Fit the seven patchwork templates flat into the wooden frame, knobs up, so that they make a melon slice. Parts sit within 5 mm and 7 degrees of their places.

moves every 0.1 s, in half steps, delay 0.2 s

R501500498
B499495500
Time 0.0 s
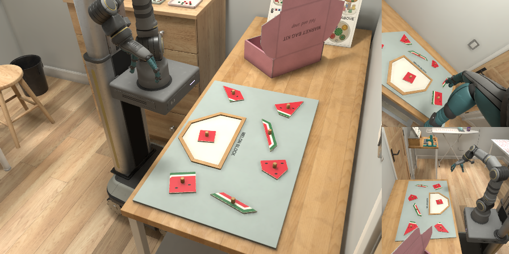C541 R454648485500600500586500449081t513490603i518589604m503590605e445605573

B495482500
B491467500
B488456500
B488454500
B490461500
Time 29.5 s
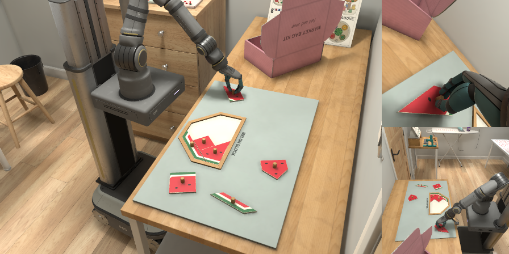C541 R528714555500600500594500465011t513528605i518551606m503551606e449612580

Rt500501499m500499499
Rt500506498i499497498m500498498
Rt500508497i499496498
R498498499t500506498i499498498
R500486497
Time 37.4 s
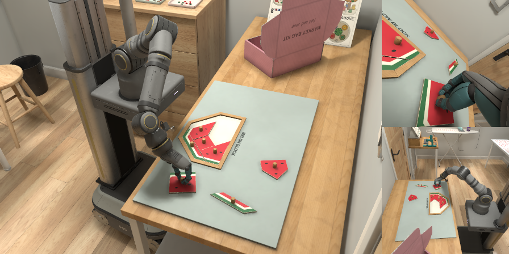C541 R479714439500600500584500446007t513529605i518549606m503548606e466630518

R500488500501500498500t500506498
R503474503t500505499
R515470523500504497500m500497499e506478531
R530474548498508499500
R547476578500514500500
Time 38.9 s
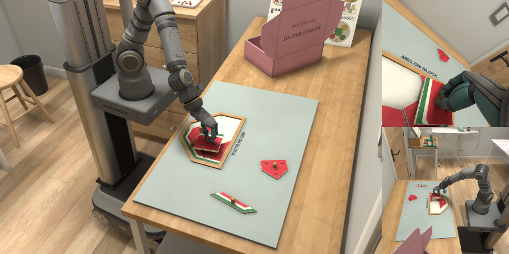C541 R502707480500600500569499427005t514530605i518549605m503548605e458611553

R566518608500518500500e547556636
R556522592498516499500e542564624
R543520570501512498500e530560598
R525514542e515538557
Rt499506498e505518525
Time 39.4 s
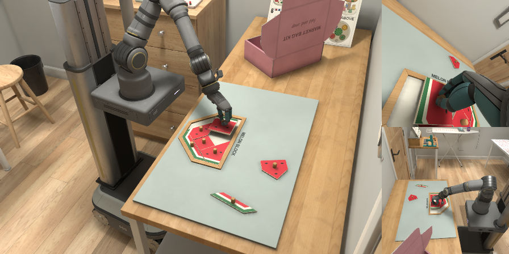C541 R516710503500600500558500419005t514530605i518549605m503548605e464618577

hold
R500500497500500500500
hold
hold
R500498500
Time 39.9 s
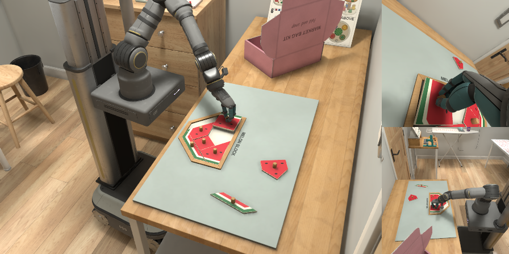C541 R519712509501600500556500417006t513530605i518549605m503548605e466623584

hold
R500500500499496502500
R501504498498490506500
R501508498498488509500
R501512498
R501512498
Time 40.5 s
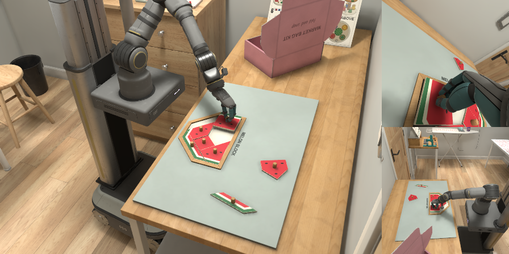C541 R519712509499600499559500419006t513530605i518549605m503548605e466623584

R501512498
R501508498
hold
hold
hold
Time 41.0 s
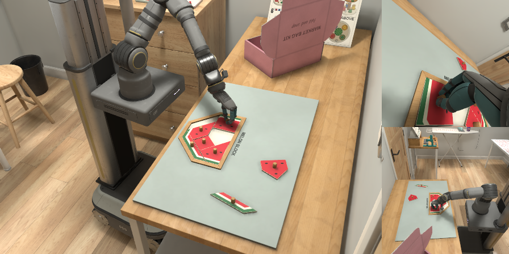C541 R519714509497600499560501420005t513530604i517549605m503548605e467623582

Rt499505499i500498500m500497499
R501502498t500502500i500499500m500499500
Rt500499500i500501500m500501500
Rt500499500m500501500
R500500500t500498500i500502500m500502500
R498494499t500498500i500503500m500503500
R498474499t500494500i500506500m500507500
R502456494m501508499
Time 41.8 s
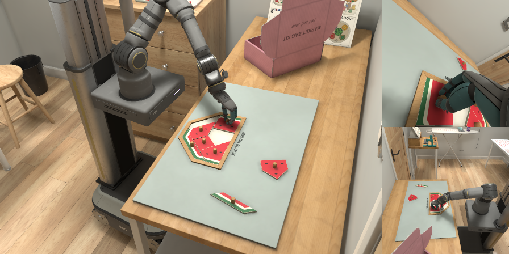C541 R520715509497600499560501420010t513528605i518551605m503551606e467623582

R513458475500498500500i500504500m500505499
R527472449501494498500m500502500
R543486421501490498500
R554490404501488498500
R559490395500486497500m500499500e556518408
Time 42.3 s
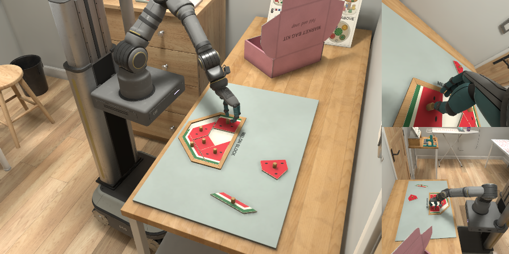C541 R522708504497600499562501421021t513523605i518556605m503557605e467623582

R560492391500486497500
R560496391500486497500
R560500391500486497500
R560502391501488496500
R561504390501488496500
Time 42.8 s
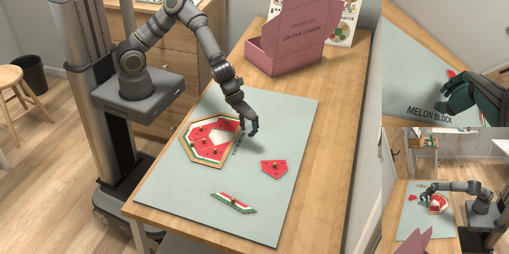C541 R535707481498600499570501428021t513522605i518556605m503557605e479627563

R561508390501486496500
R560512394500486497500
R549512411500488497500
R538510433500492497500
R522506461
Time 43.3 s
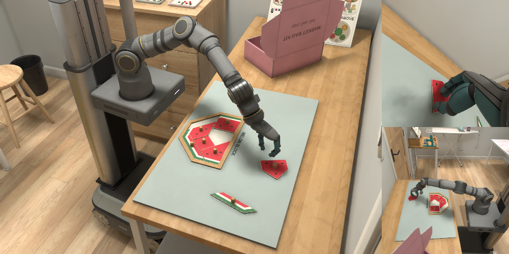C541 R549708458499600500576500435021t513522605i518556605m503556605e487641540

hold
R504500495
hold
hold
R499514502t500504500i500498500m500497500
R499528502t500506500i500495500m500495500e507514504
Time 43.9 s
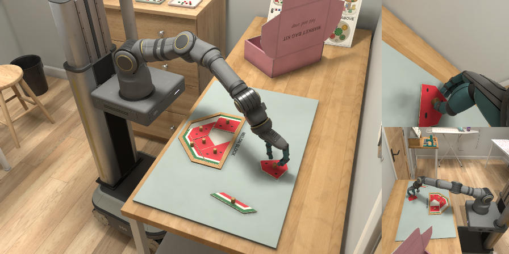C541 R553709451500600500578500437021t513522605i518556605m503556605e487650529

R499534502t500506500m500495500
R500526500t500506500i500495500m500494500
R500514500t500506500i500495500m500494500
Rt500506500i500495500m500494500
Rt500501499m500500499
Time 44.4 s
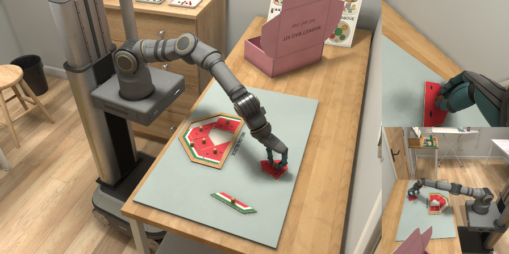C541 R553714451500600500578500437010t513528605i518551605m503551605e488652530

Rt500506498i500498499m501498499
Rt500509497i500497498m501497498
Rt500506498i500499499m500497499
Ri500498499m500497499
R500492500502498501500
R500480500
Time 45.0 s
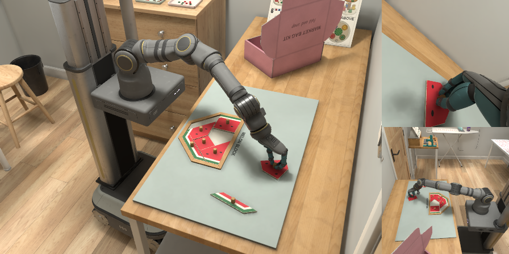C541 R553715451501600500578499437006t513531605i518549605m503549606e488652530

R489472509502502501500
R470476527500510500500
R446482552500516500500
R427484572500522500500
R414486584500524500500e481416604
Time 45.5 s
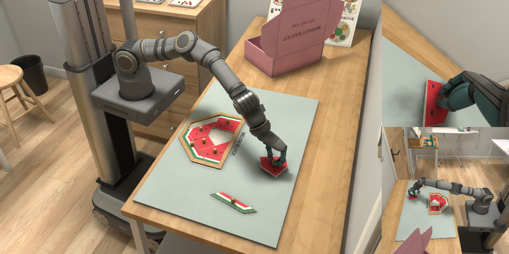C541 R550711454500600500576500435006t513531605i518549605m503549606e488645536

R409490590502526501500t500506498i499497499m500496498
R406496591502526501500t501507498
R407500589502526501500
R407506589500526503500e451448584
R409512590500526503500t500507498e451458584
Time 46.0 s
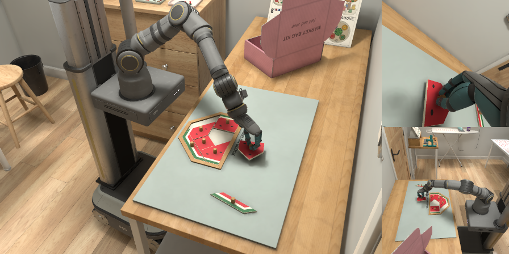C541 R534709470501600500565500424005t513531605i518549605m503549606e483631553

R416514581502524501500e453470575
R430514564502520501500
R453510544502514501500
hold
Rt499504499i500498499m501497499
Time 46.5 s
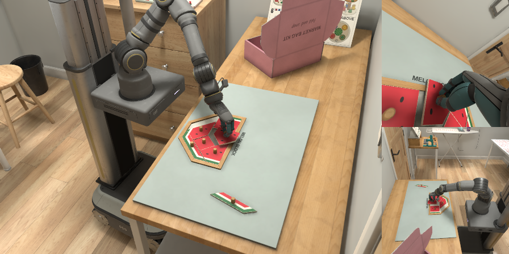C541 R515711489501600501550500413005t514531605i517549605m503549605e472621569

R498500499
hold
hold
hold
hold
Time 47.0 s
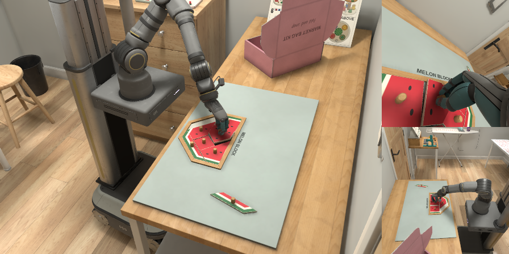C541 R512712492500600501547501412006t514530605i518549605m504549606e470621572

R500500497
hold
hold
R500498497
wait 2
R500500500496492505500
R500502500494486508500
R500504500494486508500
R500504500496490505500
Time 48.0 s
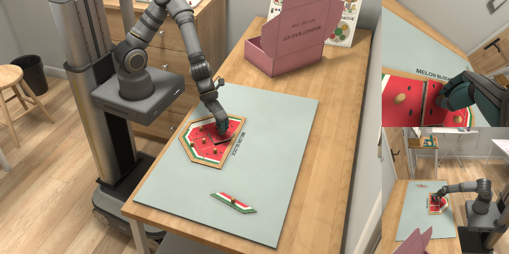C541 R512712491499600500548501412006t514530605i518549605m504549606e470621572

R500508500
R498510499500498500500
R500512500
R500510497
hold
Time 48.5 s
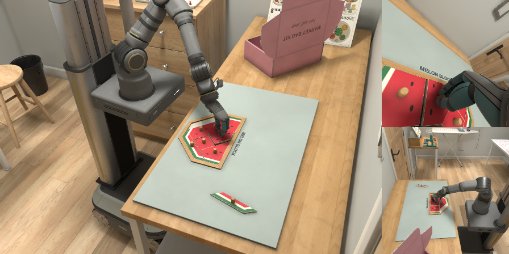C541 R511713492496600497554500416006t514530605i518549605m504549606e469619569

hold
hold
R500502500t499504499i500499500m500498499
Rt499501500m500499500
Rt500499500i500501500m500501500
Rt500498500i500501500m500501500
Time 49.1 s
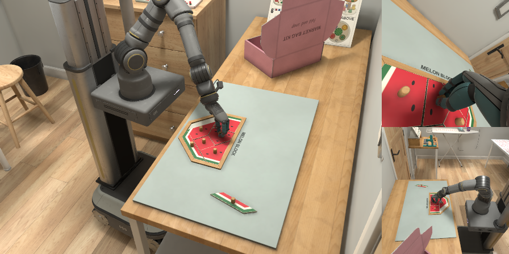C541 R512714491496600497554500416006t513530605i518549605m504549606e469619568

Rt500498500i500502500m500502500
R500496497t500497500i500503500m500503500
R500476497t500494500i500506500m500506500
R501456493t500494499i500506500
R502458470i500503500
R503472437501500498500
R505486400e532508428
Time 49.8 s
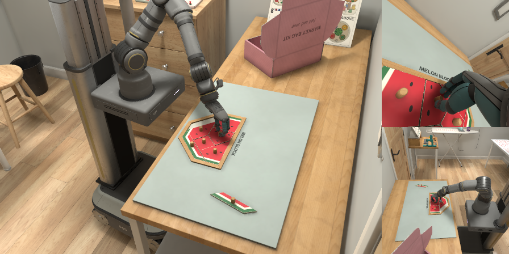C541 R512710491496600497554500416020t513524605i518556605m503556606e469620571

R506490377e539518410
R508492366501498498500e544532404
R508494363t499500500e541540398
R509496361501498496500e536550397
R509498361
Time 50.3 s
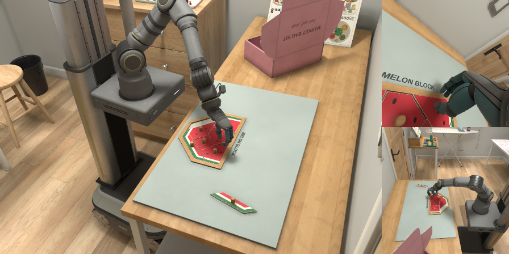C541 R513707471497600498554500416021t513522604i518556605m503556606e475623557

R509502361501500496500
R509504361
R509508361501500496500
R508510366
R507512386
